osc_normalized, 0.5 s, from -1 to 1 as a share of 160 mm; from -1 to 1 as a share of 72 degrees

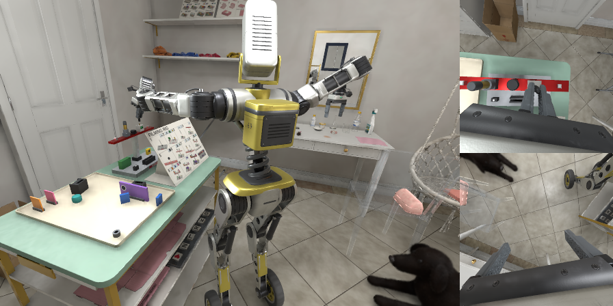R 192 -649 338, 0 0 -100, 0 100 0, 110. L 646 429 287, 31 26 -91, 65 -76 0, 10. Base. Camera -682 446 560, 84 -40 -37, -41 -91 4

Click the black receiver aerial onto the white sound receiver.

[0.000, 0.000, 0.000, 0.000, 0.000, 0.000, -1.00, -0.002, -0.001, -0.009, 0.000, 0.000, 0.000, 1.00, 0.000, 0.000, 0.000]
